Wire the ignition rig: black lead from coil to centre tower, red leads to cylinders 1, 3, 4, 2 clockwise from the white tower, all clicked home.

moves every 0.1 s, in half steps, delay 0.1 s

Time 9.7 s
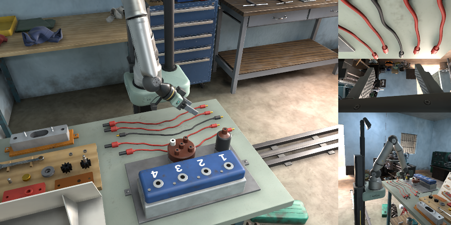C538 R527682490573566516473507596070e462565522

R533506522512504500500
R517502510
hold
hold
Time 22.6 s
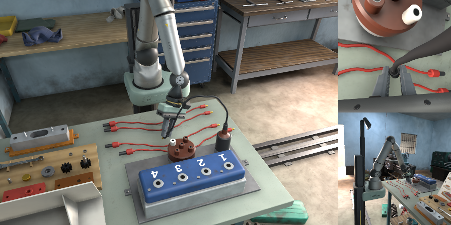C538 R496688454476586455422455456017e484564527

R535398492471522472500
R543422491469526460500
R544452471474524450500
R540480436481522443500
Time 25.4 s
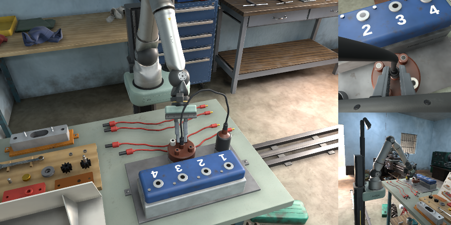C538 R510675429504577436400500493015e485565525

hold
R500496500498500500521
hold
hold
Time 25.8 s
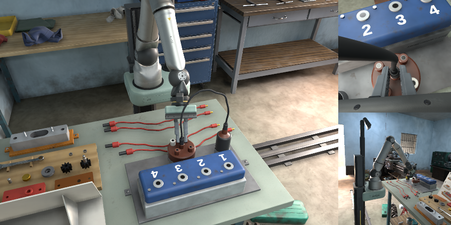C538 R510675429504577436400500493033e485565525

R500500500
R500498502
R498484514
R498466530500502500500
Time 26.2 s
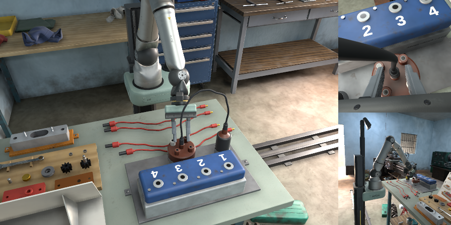C538 R510674429504576436400500493036e485565526

R496446552501504504500
R491440569507508507500
R490460583518520502500
R493486588529532496500
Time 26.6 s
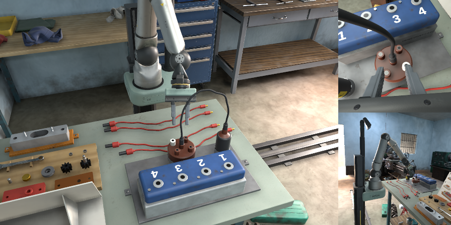C538 R509662442499579438400498499036e480560539

R506504579536536484500
R520516567539536475500
R538526547540538471500
R554532533540538469500
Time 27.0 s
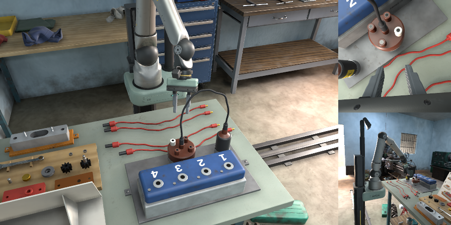C538 R511664458497592462404508526036e477558546

R566534522538538468500
R570536517538538467500
R577536514541538465500
R577534514541538461500
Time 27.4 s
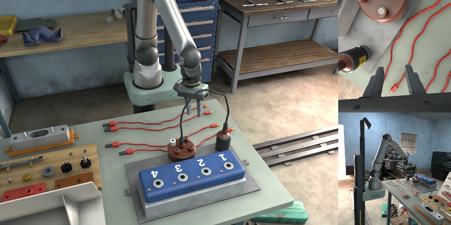C538 R526671463514598489419518556036e480561535

R574536517544536455500
R570536521546536451500
R564540524547536449500
R555542529546534453500
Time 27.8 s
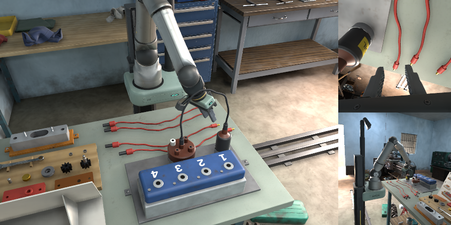C538 R543679468546588513445517582036e479567519

R541538527541530463500
R531534526533524474500
R522526521522518483500
R512518514515512490500
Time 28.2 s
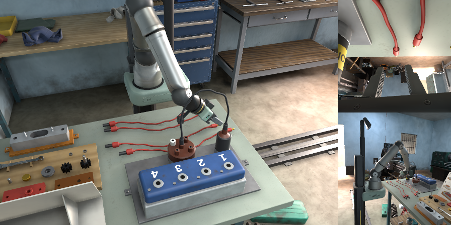C538 R551687473569568523466503594036e472576504

R505510507509506495500
hold
hold
hold
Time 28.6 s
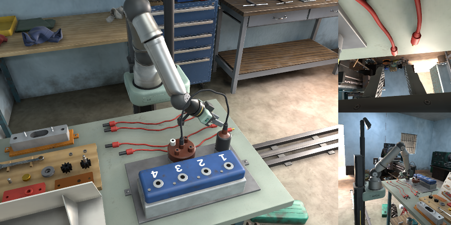C538 R552689475573565523470499595036e471579500

R511516505500500500490
R527532509498500498500
R537542513
R539546513e509542459
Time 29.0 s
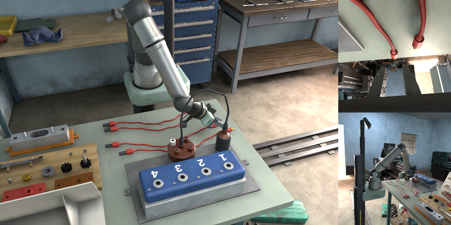C538 R556693476573564523470500595026e471582497

R535542510
R527534509
R519526508
R515520506500500500500
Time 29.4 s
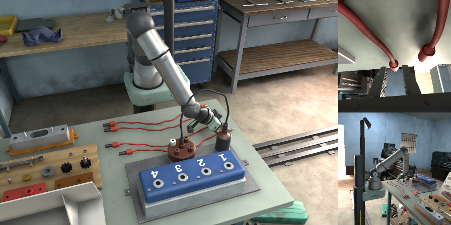C538 R563702479573564523470500595026e474590490

R510512503
hold
hold
R500500500500500500474
hold
